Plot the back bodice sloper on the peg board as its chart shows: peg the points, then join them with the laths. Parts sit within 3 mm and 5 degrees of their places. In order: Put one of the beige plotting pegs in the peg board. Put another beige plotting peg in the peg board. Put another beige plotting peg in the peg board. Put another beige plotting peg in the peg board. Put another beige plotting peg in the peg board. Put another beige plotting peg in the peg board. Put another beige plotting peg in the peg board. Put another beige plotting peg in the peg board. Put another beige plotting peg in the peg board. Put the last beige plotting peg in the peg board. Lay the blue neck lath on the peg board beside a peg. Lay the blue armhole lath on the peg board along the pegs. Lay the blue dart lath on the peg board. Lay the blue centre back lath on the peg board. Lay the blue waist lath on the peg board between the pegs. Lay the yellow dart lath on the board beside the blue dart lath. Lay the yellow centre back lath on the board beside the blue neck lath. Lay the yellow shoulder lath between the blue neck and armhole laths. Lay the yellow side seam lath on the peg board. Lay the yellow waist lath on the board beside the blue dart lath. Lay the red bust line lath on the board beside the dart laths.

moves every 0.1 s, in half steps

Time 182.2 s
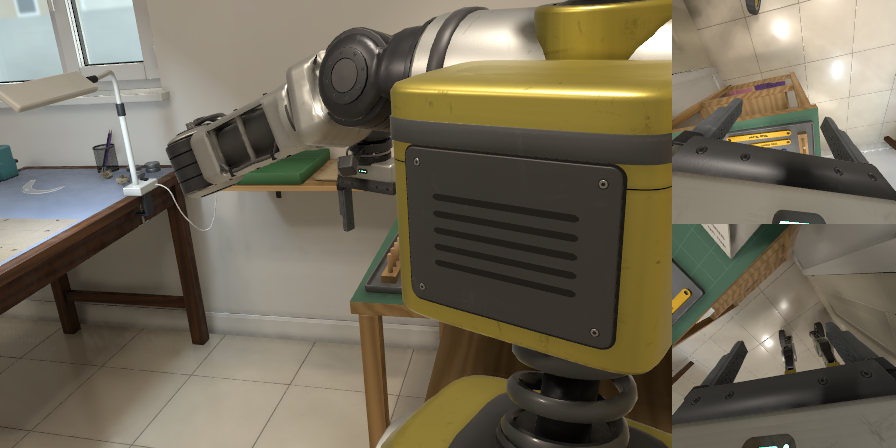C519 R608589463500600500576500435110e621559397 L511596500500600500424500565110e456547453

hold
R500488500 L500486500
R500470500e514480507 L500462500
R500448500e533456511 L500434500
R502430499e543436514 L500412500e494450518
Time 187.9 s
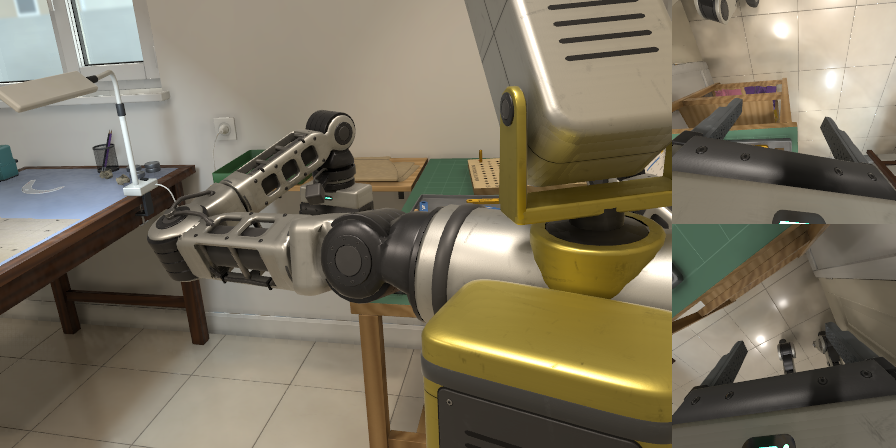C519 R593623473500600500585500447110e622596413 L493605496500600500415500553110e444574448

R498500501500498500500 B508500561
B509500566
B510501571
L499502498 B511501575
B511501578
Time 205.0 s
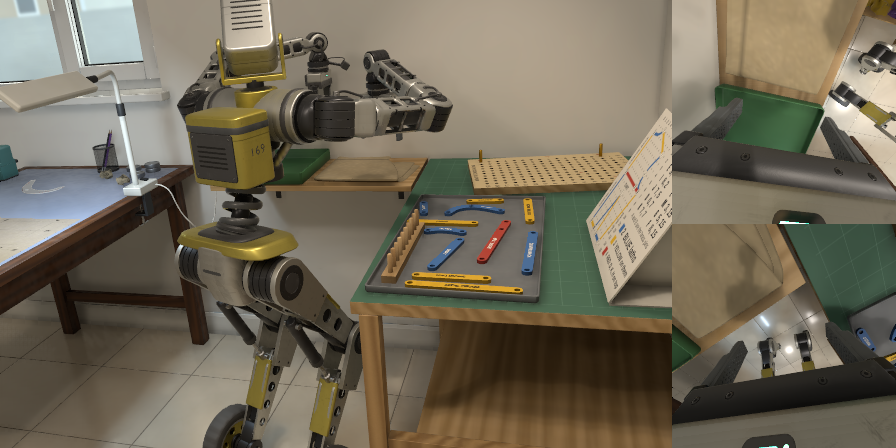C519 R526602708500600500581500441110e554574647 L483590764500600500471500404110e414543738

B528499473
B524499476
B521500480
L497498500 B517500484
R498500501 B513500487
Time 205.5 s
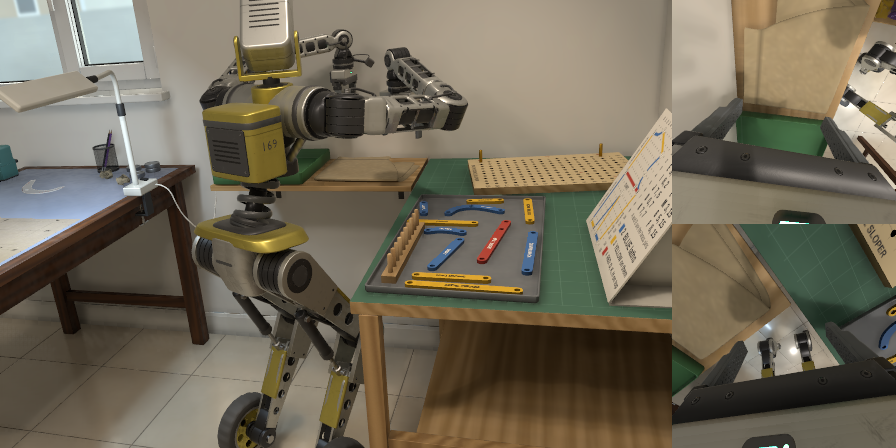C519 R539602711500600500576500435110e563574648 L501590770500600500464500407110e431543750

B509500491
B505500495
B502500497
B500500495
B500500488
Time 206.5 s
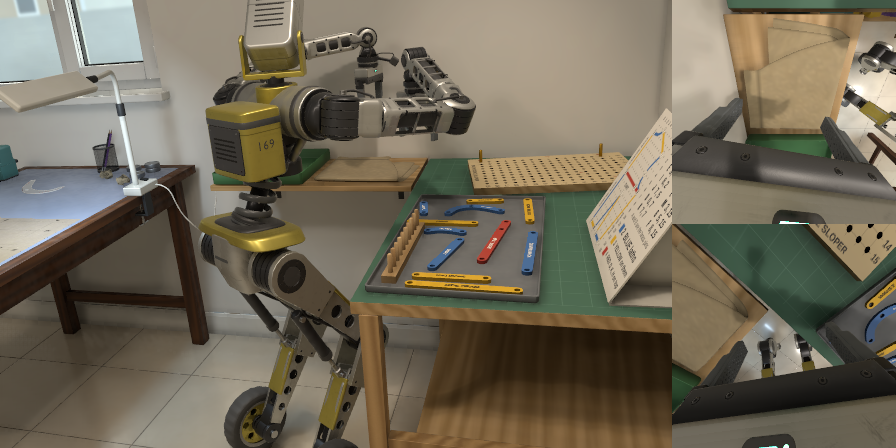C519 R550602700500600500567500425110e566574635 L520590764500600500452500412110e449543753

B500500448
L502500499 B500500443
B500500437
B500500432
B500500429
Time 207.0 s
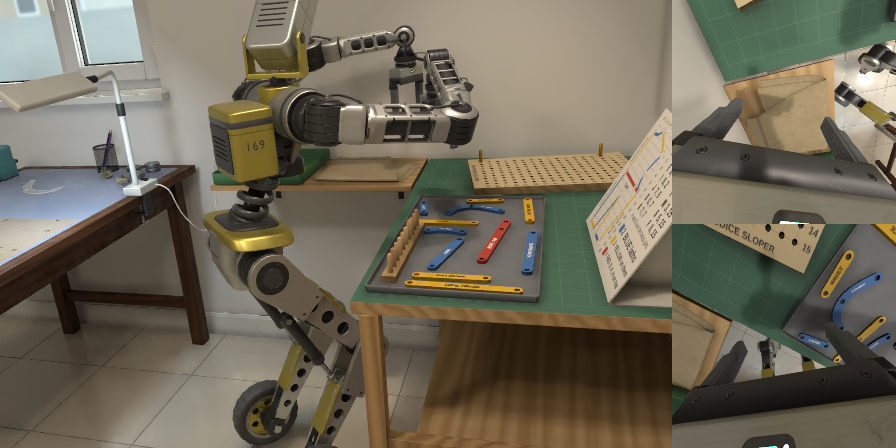C519 R563602673500600500546500411110e562574609 L550590742500600500431500428110e476543751

B501500426
B501500423
R502500499 B500500420
B500500418
B500500417
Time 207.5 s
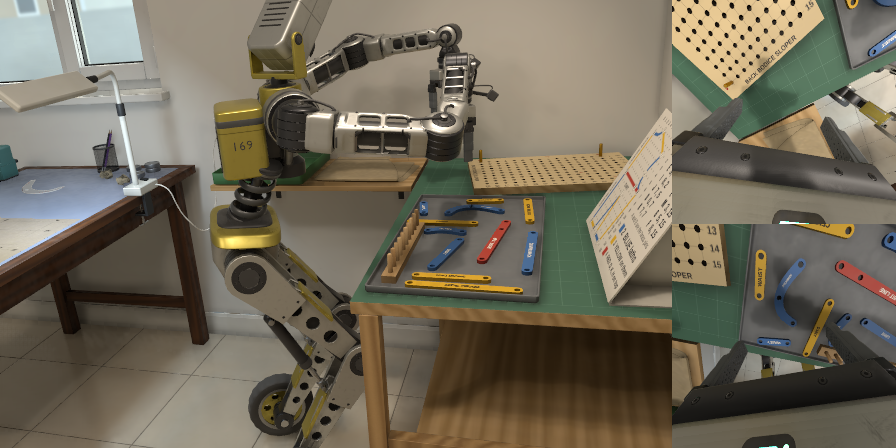C519 R569602638500600500517500401110e549574578 L578590708500600500413500452110e509543739

R500500500 L502500499 B501500417
B501500418
B500500419
B500500420
B500500422
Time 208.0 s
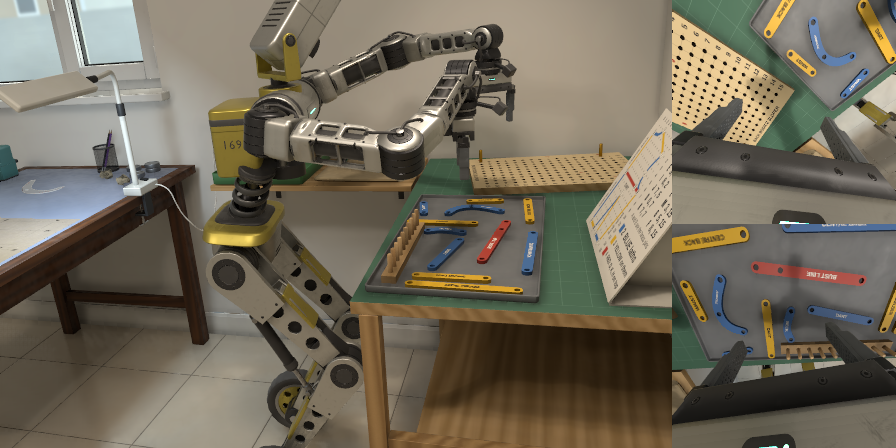C519 R564602602500600500485500401110e526574550 L594590666500600500402500481110e538543716

B501500425
B501500429
B500500433
L500500503 B500500437
B500500442
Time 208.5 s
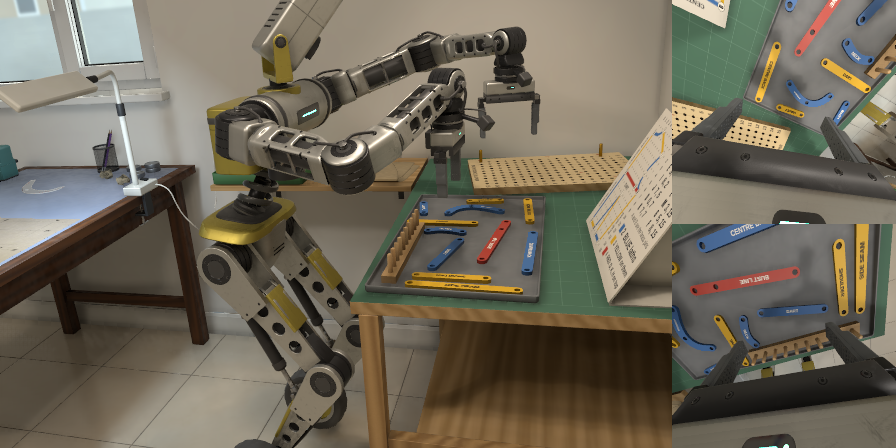C519 R551602574500600500460500408110e501574534 L597590628500600500400500507110e556543691

B500500447
B500500453
R500500503 B501500460
B501500466
R501500502 L501500502 B500500473
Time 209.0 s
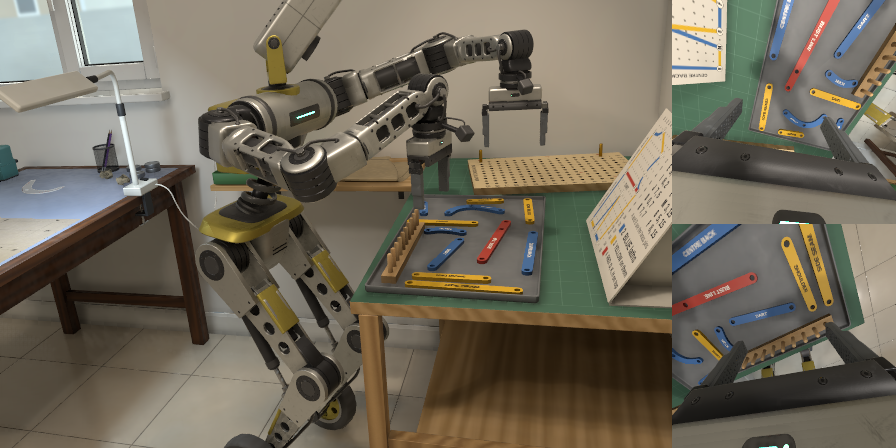C519 R540602560500600500446500416110e483574527 L594590605500600500403500523110e564543672

B500500480
B500500487
R501500502 L501500502
R501500502
hold
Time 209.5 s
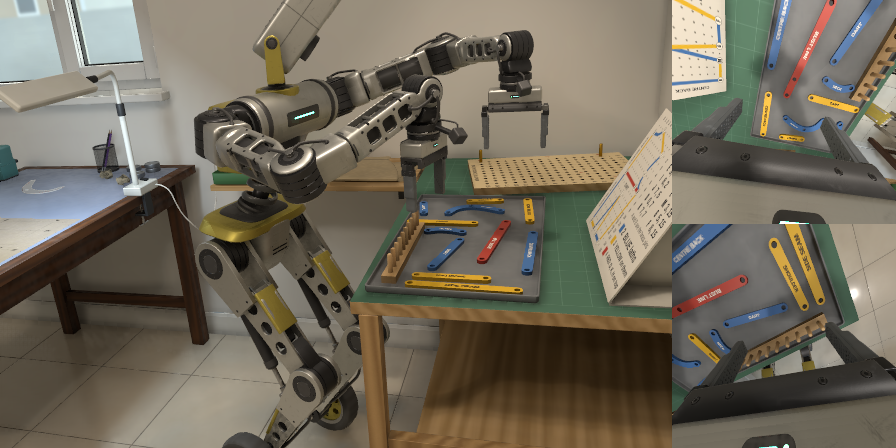C519 R538602557500600500444500417110e479574526 L593590602500600500403500526110e566543668

hold
hold
R490500482e483490486 L481510505500500500489
R479500463e466476471 L460522508500500500468
R470500442e445464460 L439534512500502500500
R462500427e433460457 L426542515500502500478
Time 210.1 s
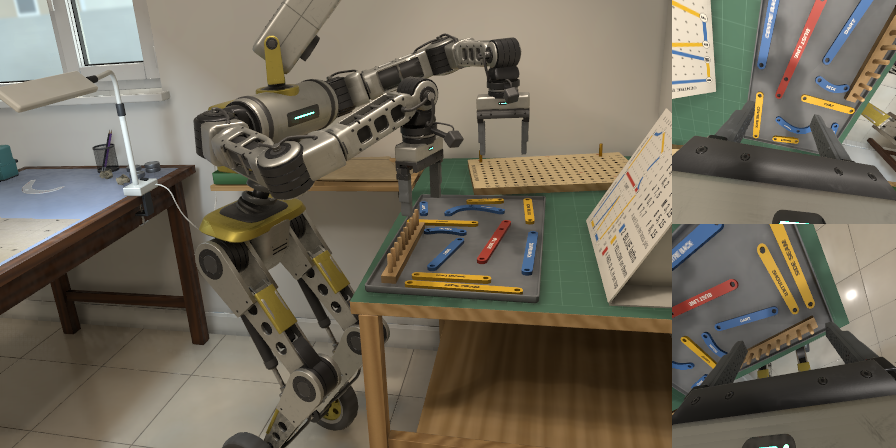C519 R535602552500600500444500417110e472570521 L587593602500600500403500526078e566544673

R457498418e427458460 L419546519
R455498415e432470469 L413546518500502500482
R455500415 L413548518
R455500415 L415548517500502503492
R455500415 L418546517500502503500
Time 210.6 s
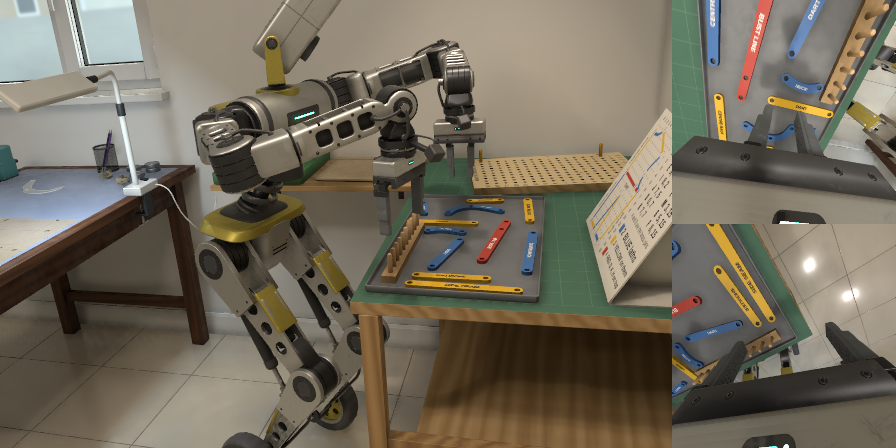C519 R522602526500600500444500417110e453564512 L562607608501600500404501528031e567548679

R456500417 L420544517501502502497
R457500421 L426540515
R460500427 L435536513500502500500
R470500442 L447530511e501502489
R479500460 L455526509
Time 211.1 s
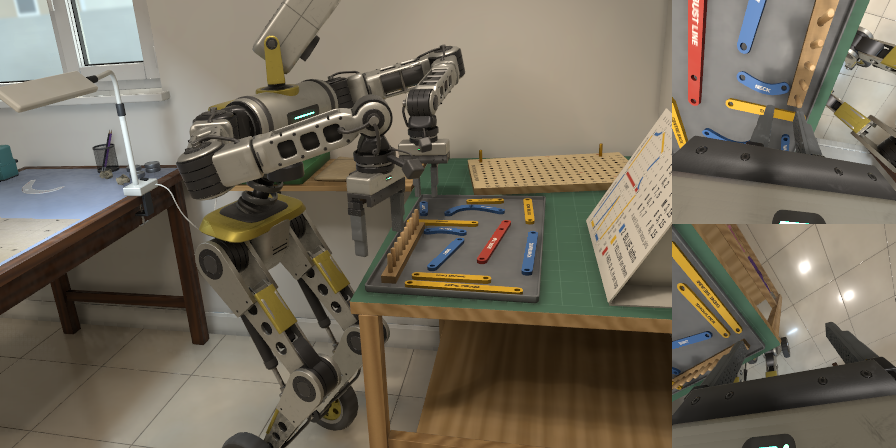C519 R512602506500600500444500417110e442565510 L543618611501600500404501529028e568550678

R490500479 L468522506
L480518504501502502497
R500500500 L490510503500502503497
hold
L500500500
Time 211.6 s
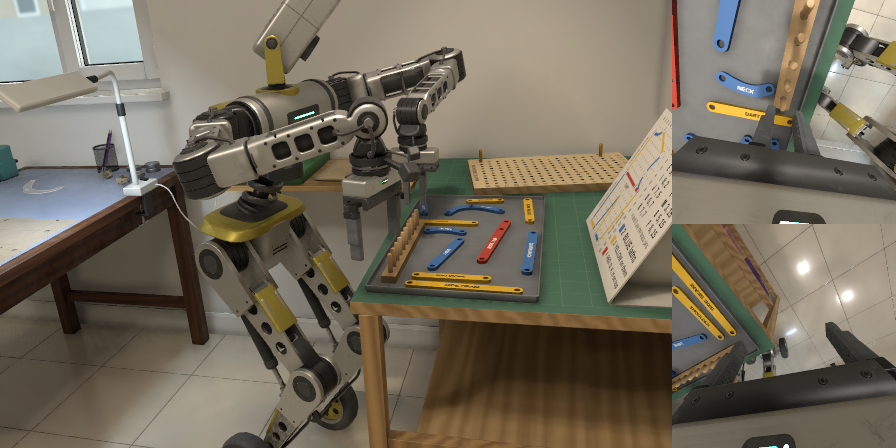C519 R510602503500600500444500417110e441565510 L537621612500600500405500530025e568552676

hold
hold
L500520500
L502540499
L500546500502500499500
L499538498
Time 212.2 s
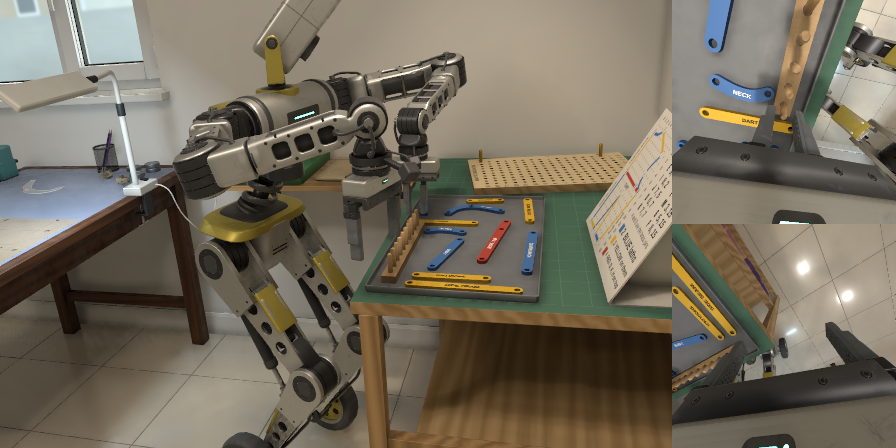C519 R510602503500600500444500417110e441565510 L537628612500600500405500530025e569555674

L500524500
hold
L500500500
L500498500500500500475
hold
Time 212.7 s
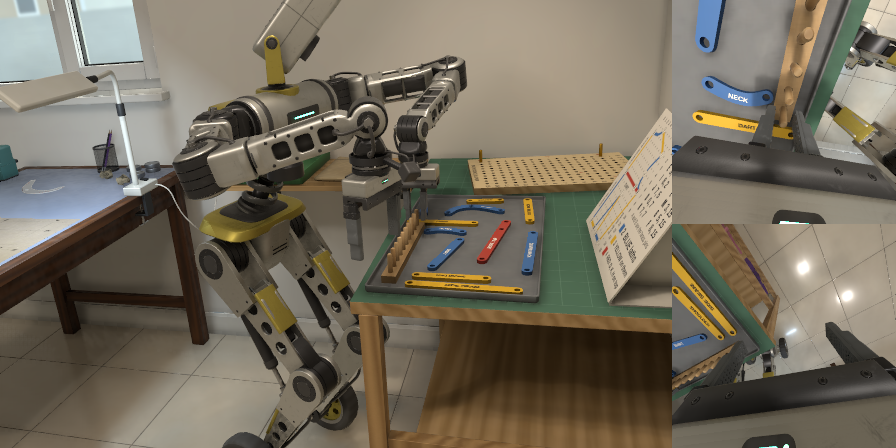C519 R510602503500600500444500417110e441565510 L537631612500600501405500530025e569557674

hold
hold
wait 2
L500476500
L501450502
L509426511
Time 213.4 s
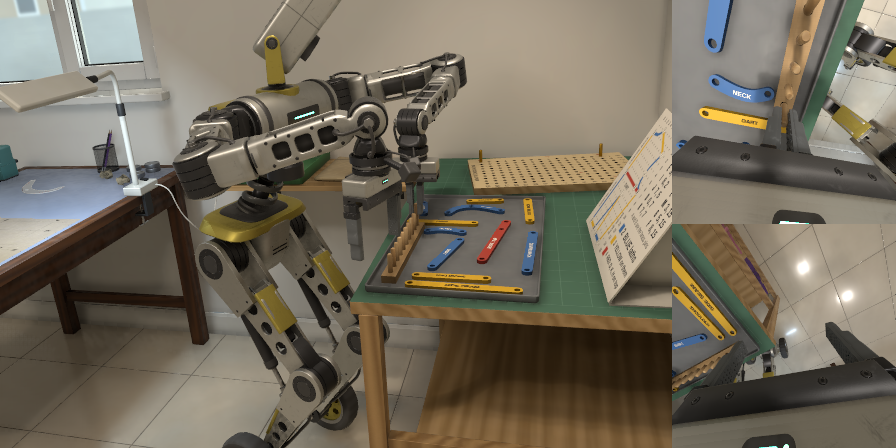C519 R510602503500600500444500417110e441565510 L538627612500600500405500530009e569554675

L518418524e492458546
L538444549e491476576
L559476573500500500500e485502604
L566494585e479518615
L565498587e471524608
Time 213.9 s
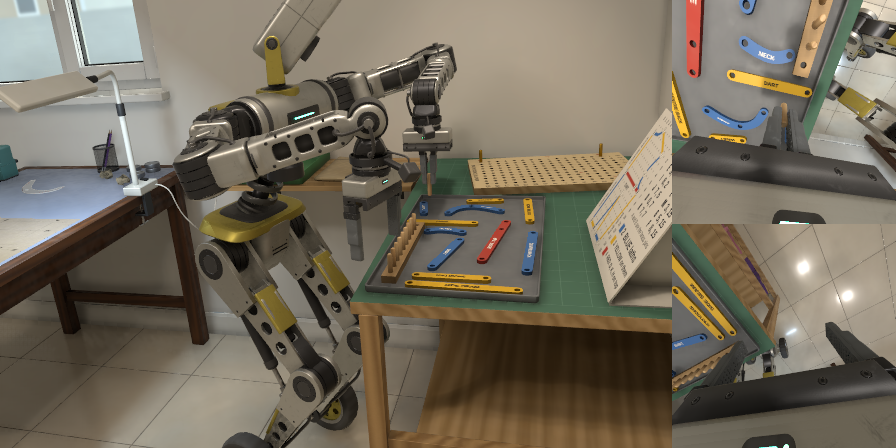C519 R510602503500600500444500417110e441565510 L549613627500600499405500530009e565551698

L563500588e463524602
L563502591
L562502592
L559500592
L557500593
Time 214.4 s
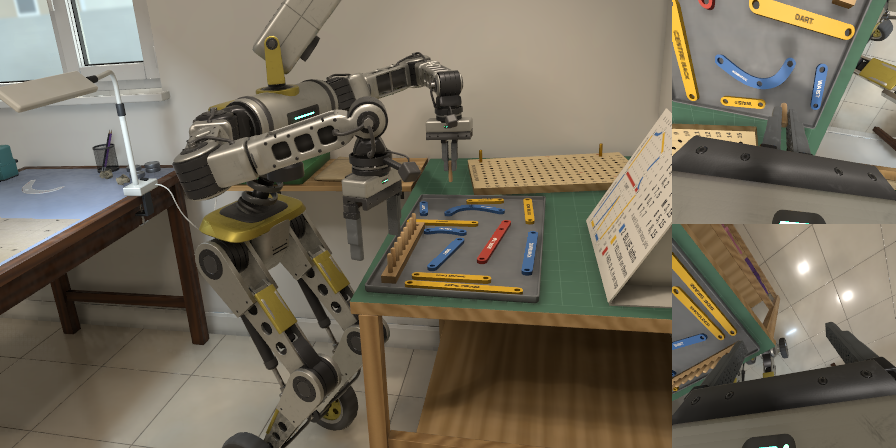C519 R510602503500600500444500417110e441565510 L566613652500600499405500530009e552559723

L554500593
L551500595
L550500597
L550500597
L548500598
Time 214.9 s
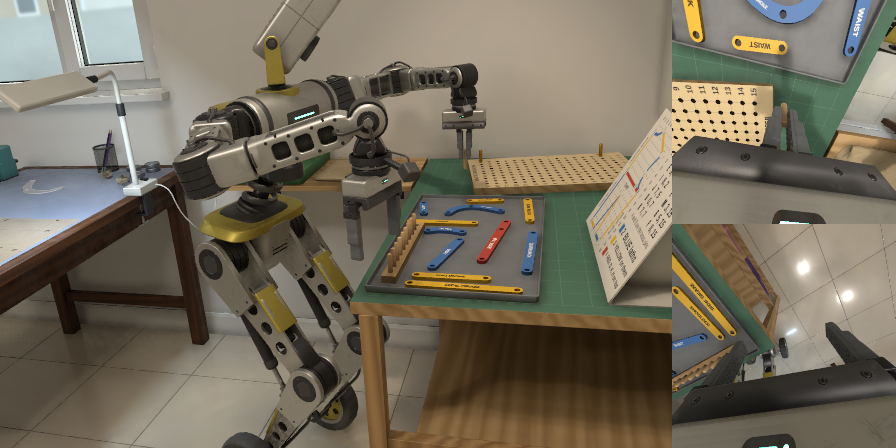C519 R510602503500600500444500417110e441565510 L578613676500600499405500530009e537566737

L548500598
L548500598e473514515
L547500596e481518508
L546502592e490508506
L541504583e493502504
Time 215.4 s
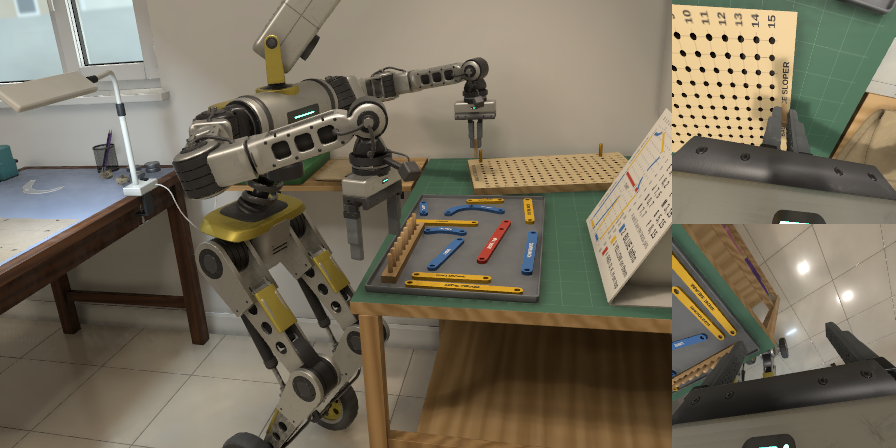C519 R510602503500600500444500417110e441565510 L592613706500600499405500530009e530570741

L535510573
L525524552
L516538531
L509538514
L503532503
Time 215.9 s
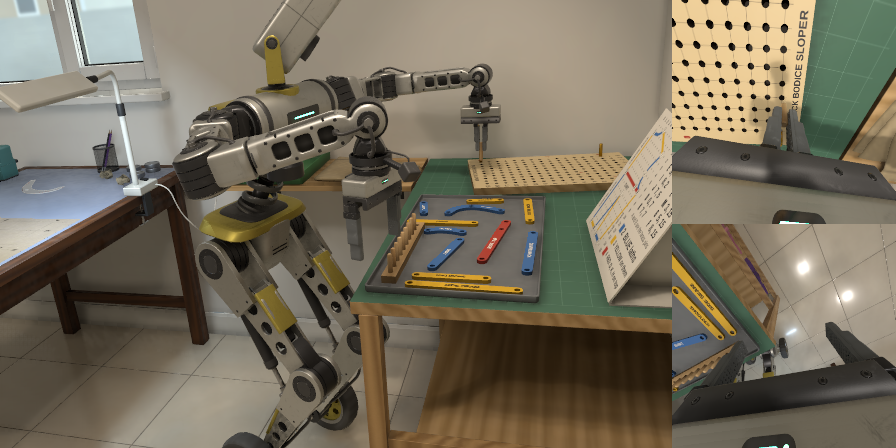C519 R510602503500600500444500417110e441565510 L598621718500600500405500530009e530570741

L502518499
hold
hold
hold
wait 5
L502510499
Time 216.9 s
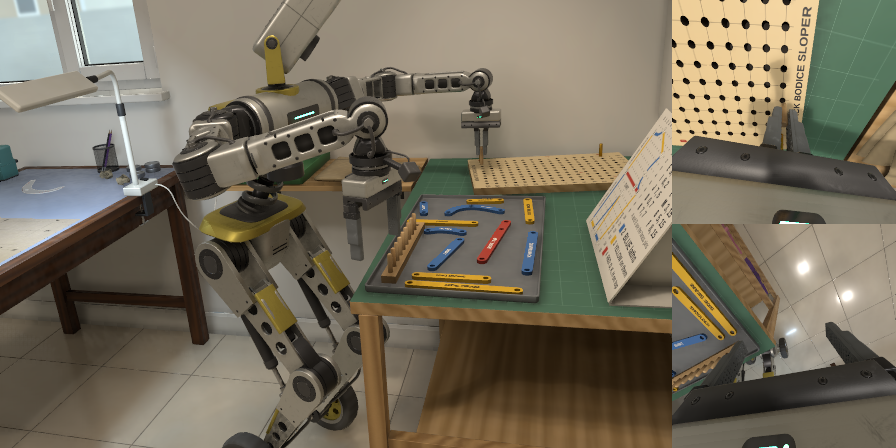C519 R510602503500600500444500417110e441565510 L598623718500600500405500530009e530570741

L503520497
L503522497
L502520499
L500522500
L500524500
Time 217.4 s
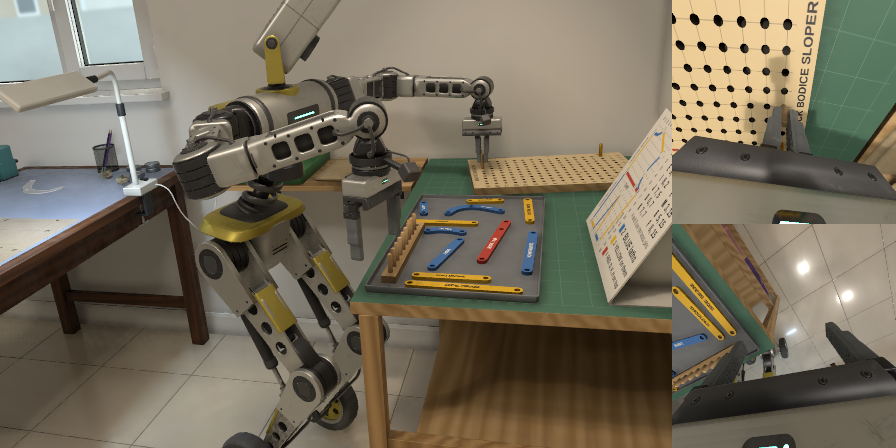C519 R510602503500600500444500417110e441565510 L599629718500600500405500530009e530569741

L500516500
hold
hold
L484504506
L469504510
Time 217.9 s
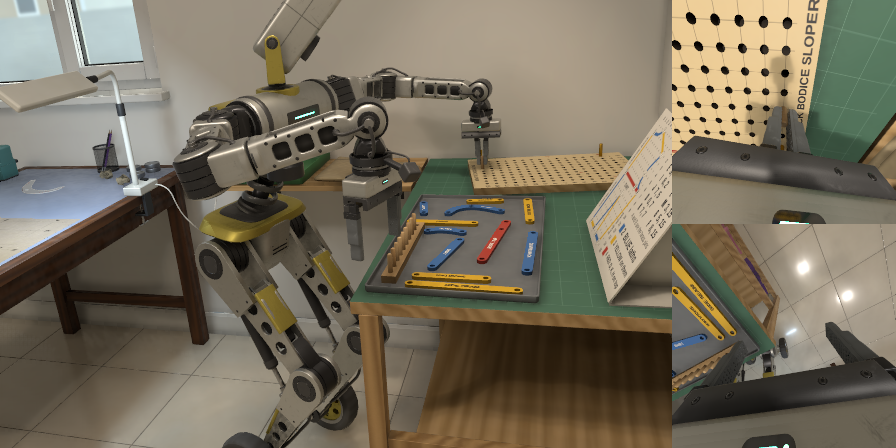C519 R511602503500600500443500418110e441565510 L598630718503600500405503531009e529570741

L456504513e466518516
L448504515
L445504518
R498498501 L441504520
L443504519
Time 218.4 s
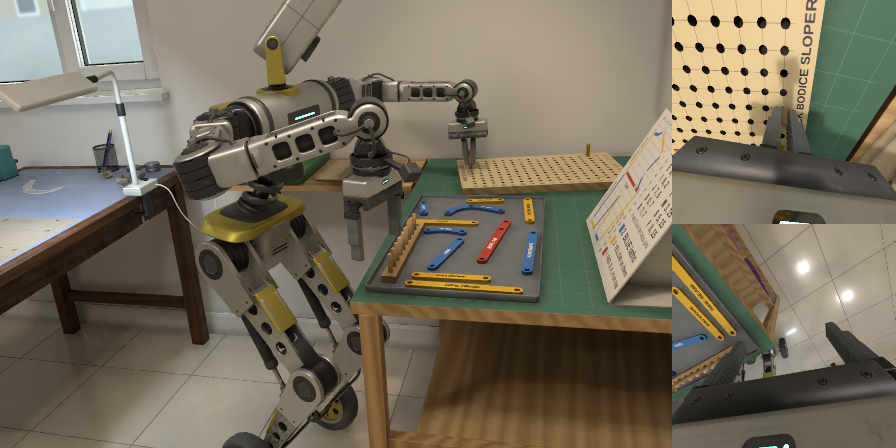C519 R511602503500600500443500418110e441565510 L589630720505600499405505531009e519573745

L443504519503498510500
L445504518e465512508
L445504518e462512508
L445504518e464510507
R497500500 L443504519
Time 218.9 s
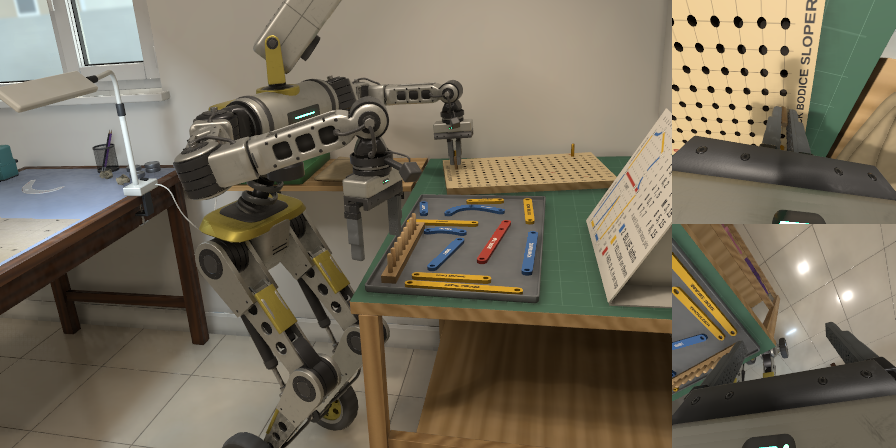C519 R511602503500600500444500417110e441565510 L579630723504600499405505530009e509577748

L445504518
L445504518
L449504517
L458502515
L473502512
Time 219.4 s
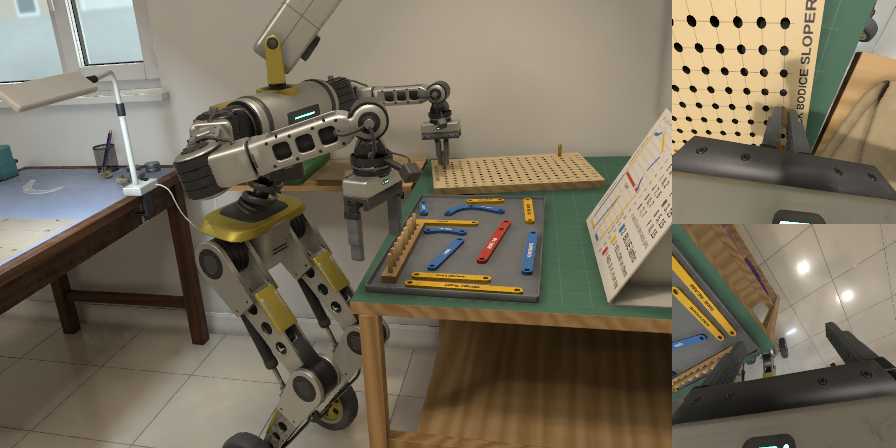C519 R511602503500600500444500417110e441565510 L570630725504600499405504530009e500578749

L491504505
hold
L495504504
hold
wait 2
L497502503
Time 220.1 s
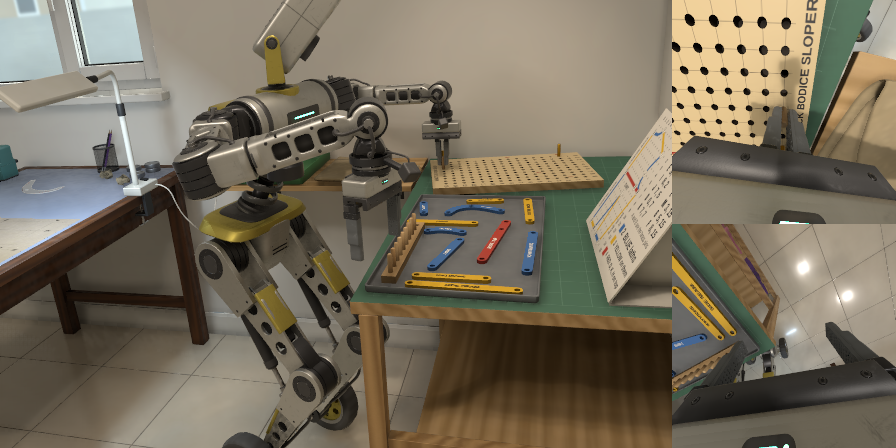C519 R510602503500600500444500417110e441565510 L570630725501600500405501530009e501577749

L500502503
L501502502
hold
hold
L500502503500500500517
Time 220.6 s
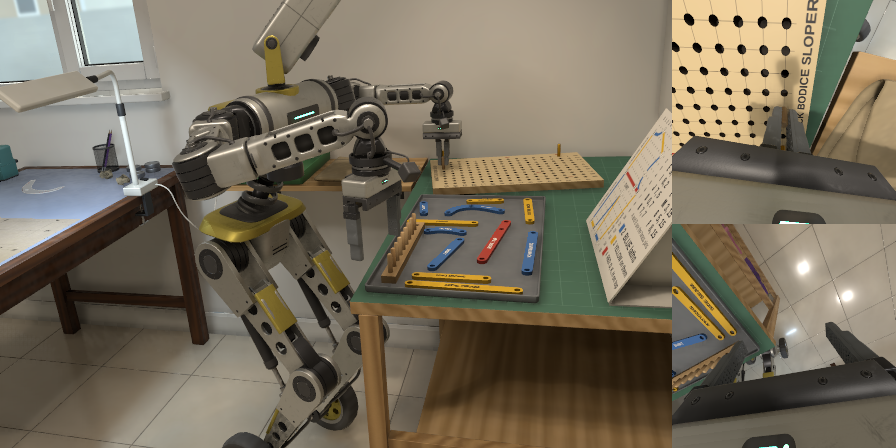C519 R510602503500600500444500417110e441565510 L571630725500600500405500530010e502576749

hold
hold
hold
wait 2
L500478500e502506499
L499456493e504504499
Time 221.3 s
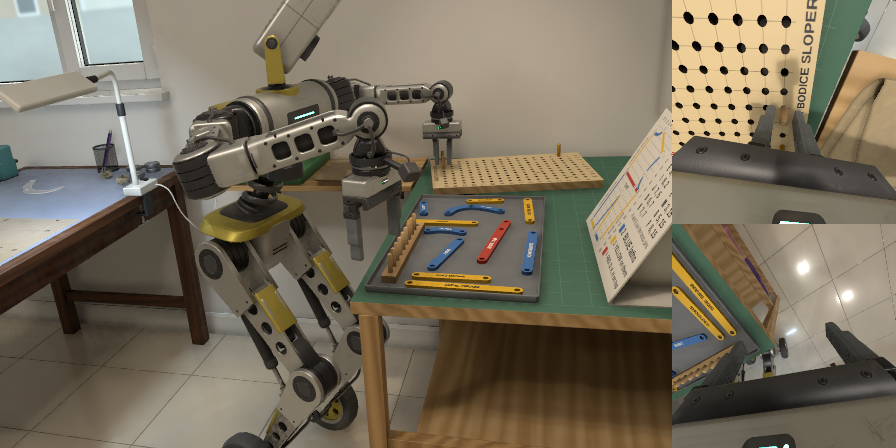C519 R510602503500600500444500417110e441565510 L571629726500600500405500530026e502577749

L499454464e519498497
L500464435e533492496
L499480412e540490495
L499494399e555486491
Re497496500 L498500395e564484486
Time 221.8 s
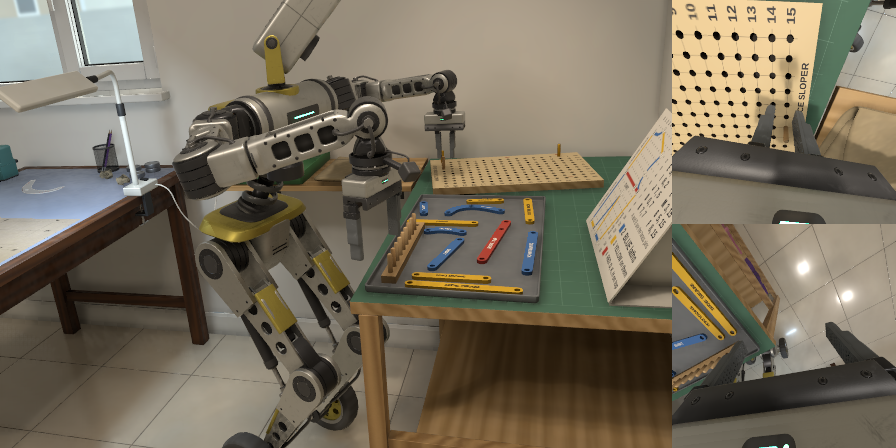C519 R510602503500600500444500417110e441565510 L571621707500600500405500530026e511575747

L496500396e567486480
L496500396
L493500396
L488500395
L486500397
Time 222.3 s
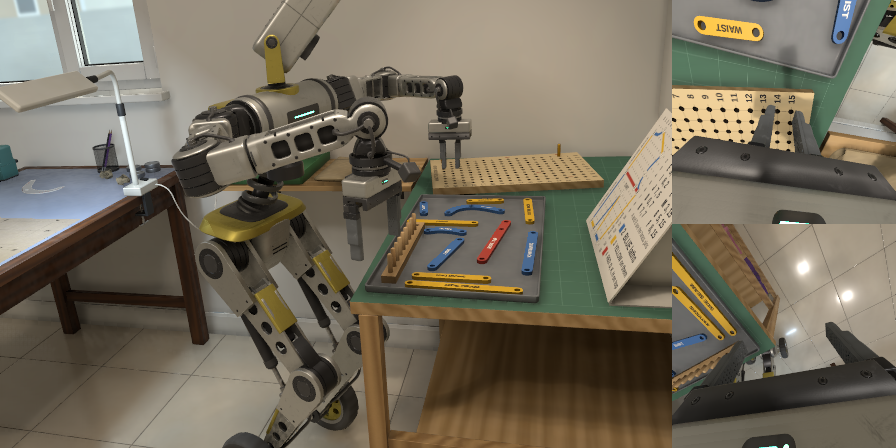C519 R510602503500600500444500417110e440564510 L569621678500600501405500530026e532568740

L482500398
L476500397
L470500399
L465500402
L460498403
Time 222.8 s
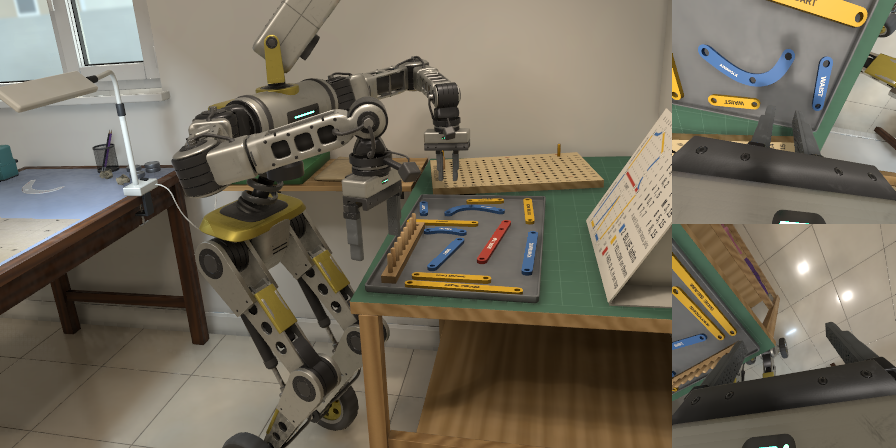C519 R510602503500600500444500417110e440564510 L563621653500600501405500530026e553560721

L457500405e555470407
L451500408
L448498410
L445500413
L446500417
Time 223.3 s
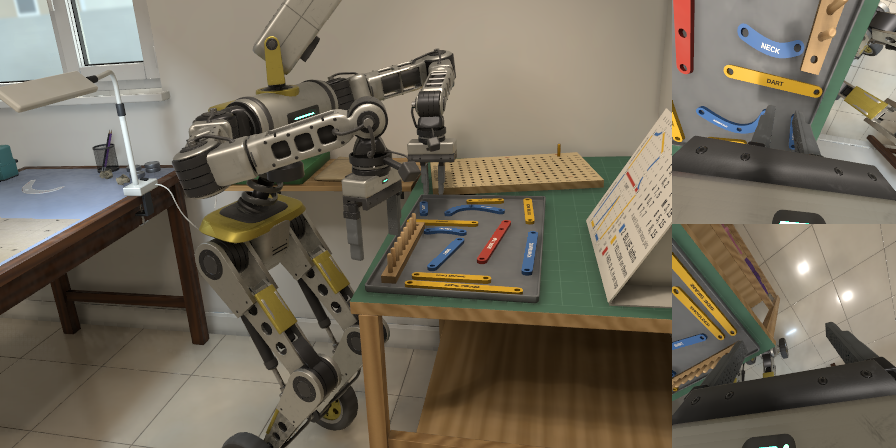C519 R510602503500600500444500417110e440564510 L549621625500600501405500530026e566554694

L448500426
L453500435
L462500446e500490429
L468500456
L476504468
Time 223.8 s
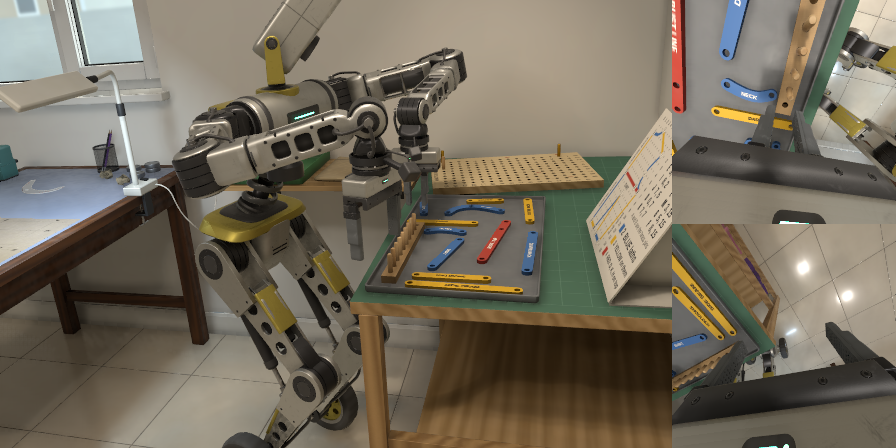C519 R510602503500600500444500417110e440564510 L537621608500600500405500530026e568552671

L484508477
hold
hold
L500500500
L500500500500502500500
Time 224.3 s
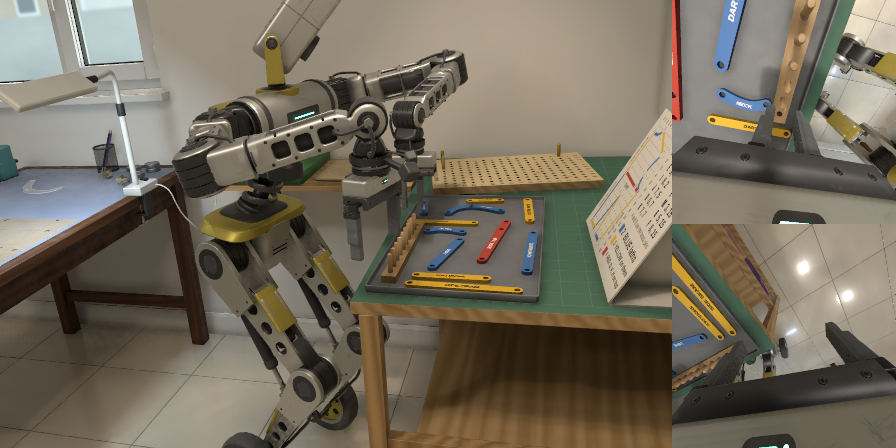C519 R510602503500600500444500417110e440564510 L535622605500600500405500530026e568552667

hold
hold
L500520500
L501540502
L501546502
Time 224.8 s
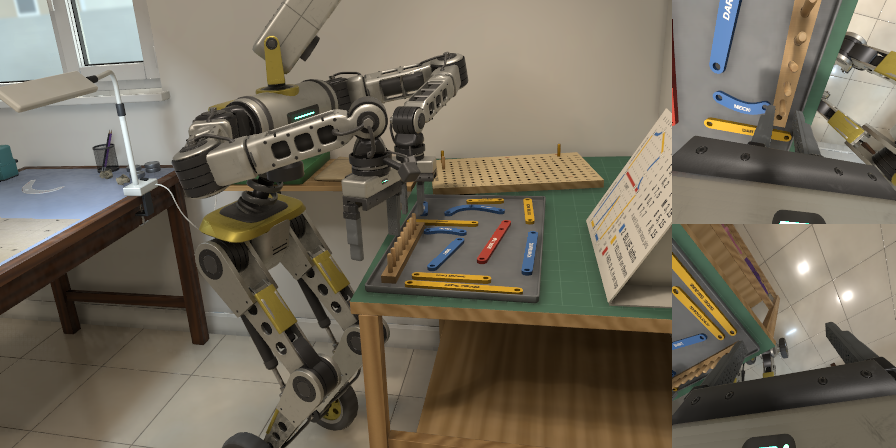C519 R510602503500600500444500417110e440564510 L535626605500600500405500531026e568555667

L500538500
L500524500
hold
hold
L500498500500500500474
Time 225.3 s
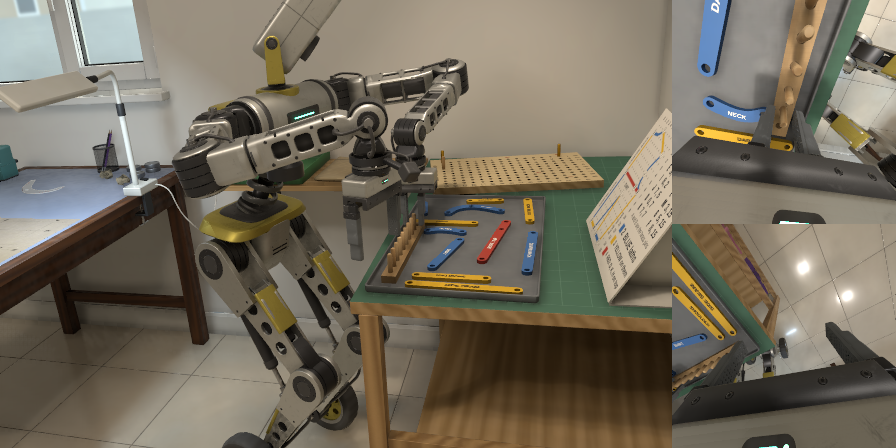C519 R510602503500600500444500417110e440564510 L535632605500600500405500531026e568558666

hold
L500500500
hold
hold
hold
L500478500
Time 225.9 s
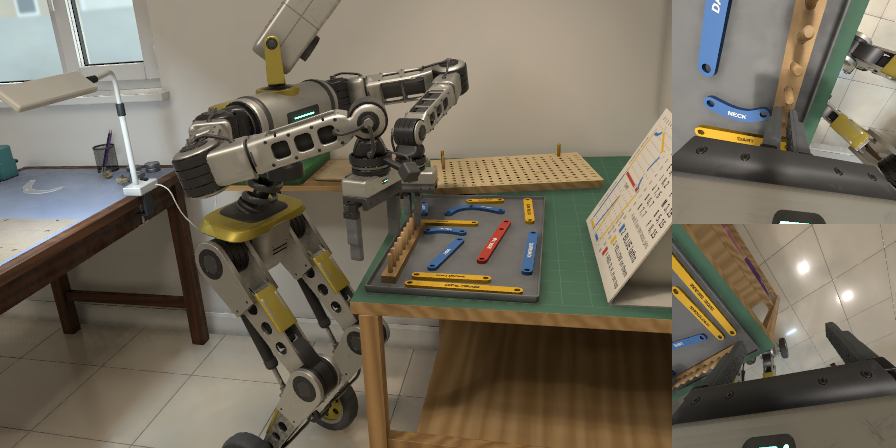C519 R510602503500600500444500417110e440564510 L535631605500600500405500530009e569558666

L501450502
L508426506
L520420517
L543442539e498472567
L566474560e498490591
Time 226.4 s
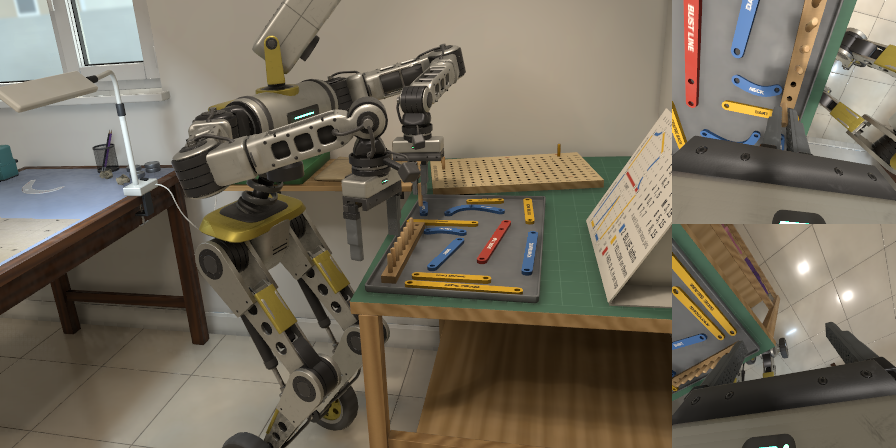C519 R510602503500600500444500417110e440564510 L542614611500600500405500531009e568550676

L578492571
L579500572
L579500572
L579500569
L580500571
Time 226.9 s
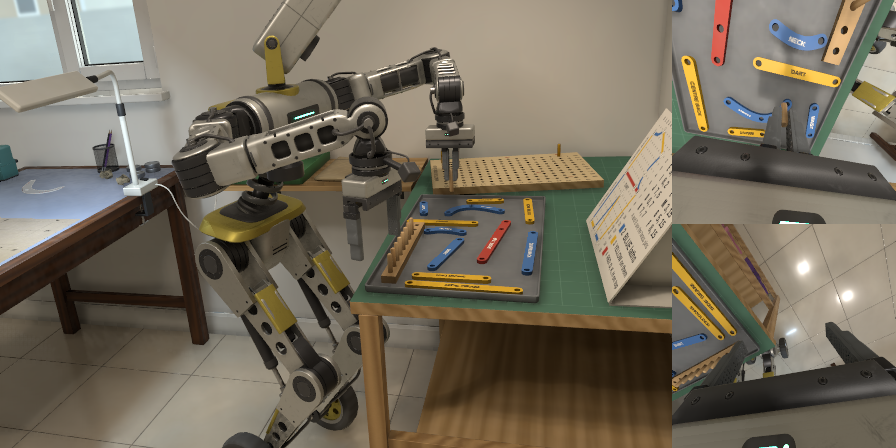C519 R510602503500600500444500417110e440564510 L564614631500600500405500531009e564554701

L579502572
L578502571e474512556
L579500569e475506547
L579498569
L578500571
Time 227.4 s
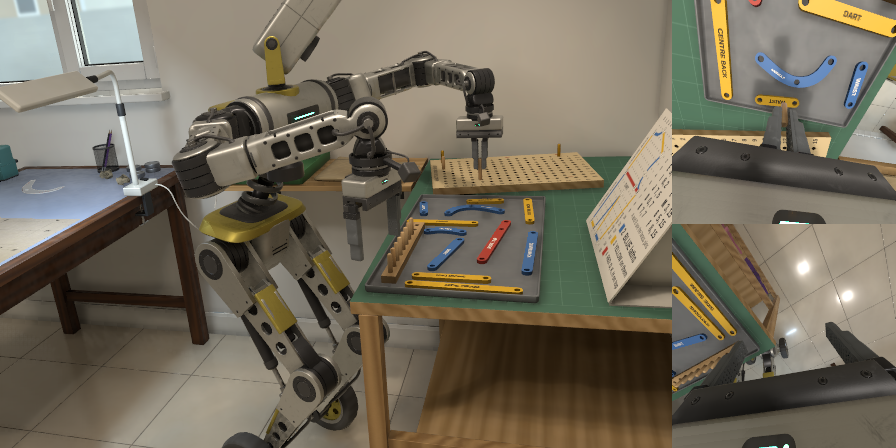C519 R510602503500600500444500417110e440564510 L585614651500600500405500531009e557557716

L579500572
L579500572
L578500571
L579500569
L579500569
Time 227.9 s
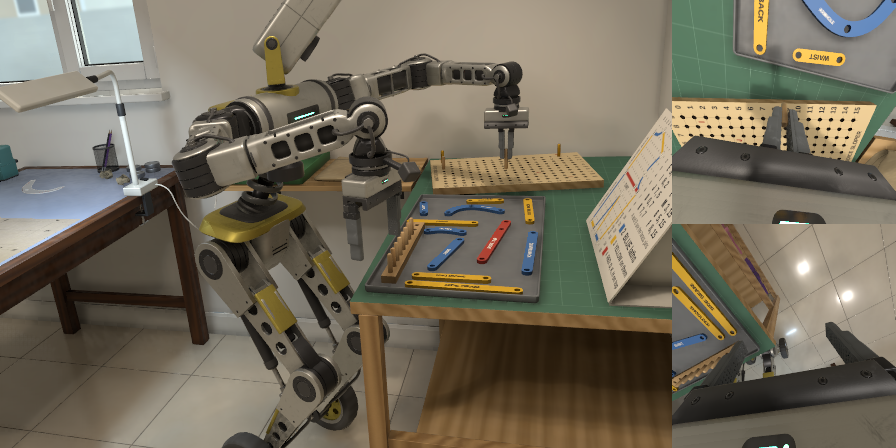C519 R510602503500600500444500417110e440564510 L607614671499600500405500531009e554560720

L579500569e507492489
L576500569
L577500566
L569504560
L558510550
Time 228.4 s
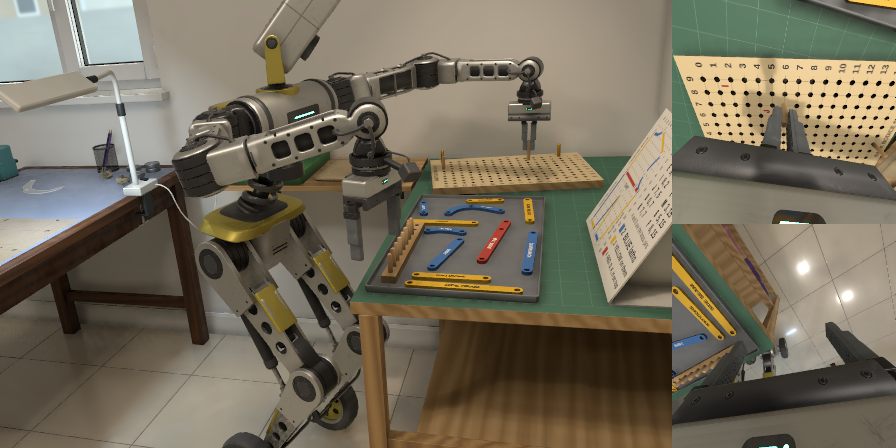C519 R510602503500600500444500417110e440564510 L626614690499600500405500530009e558559715

L542526535
L527540519
L512538505
L503530500
L500518500
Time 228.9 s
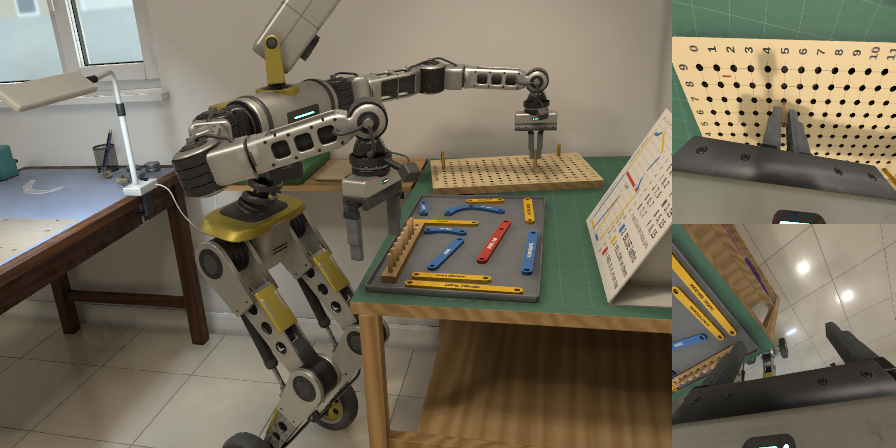C519 R510602503500600500444500417110e440564510 L631623694500600500405500531009e561562710

L500506500
hold
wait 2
L499508498
L500518497
L500522500
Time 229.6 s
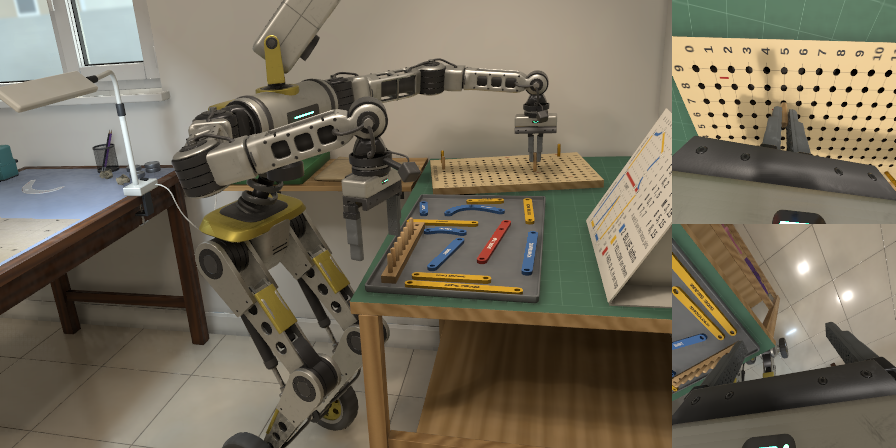C519 R510602503500600500444500417110e440564510 L631625694500600500405500531009e561563710

L500520500
L500520500
L500524500
L500516500
hold
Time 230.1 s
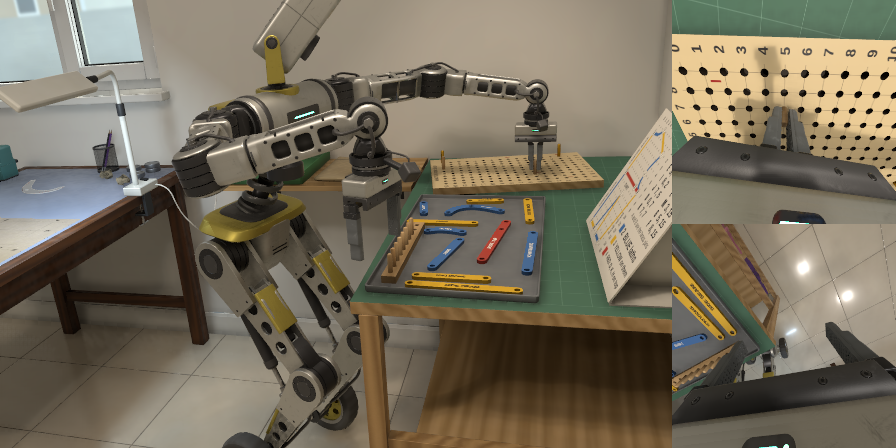C519 R510602503500600500444500417110e440564510 L631631694500600500405500531009e561565709

hold
L500500500500500500517
hold
hold
hold
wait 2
